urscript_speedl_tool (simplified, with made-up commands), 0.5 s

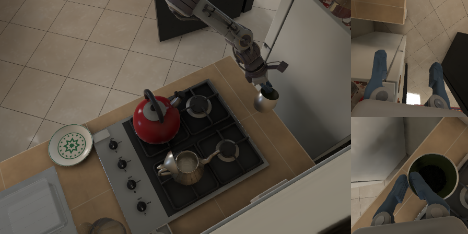R 308 848 510, 55 80 -24, -17 -18 -97, 2. L 232 563 834, -11 99 -8, -34 3 94, 72. Base. Camera 993, -2 90 43, 100 2 0

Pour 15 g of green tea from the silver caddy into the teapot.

right: speedl(in_tool([-0.017, 0.090, -0.098, -0.06, -0.31, -0.66]), a=5)
right: rq_move(255)
left: speedl(in_tool([0.000, 0.000, 0.000, 0.00, 0.00, 0.00]), a=5)
left: rq_move(0)
set_base([0.000, 0.000, 0.000])
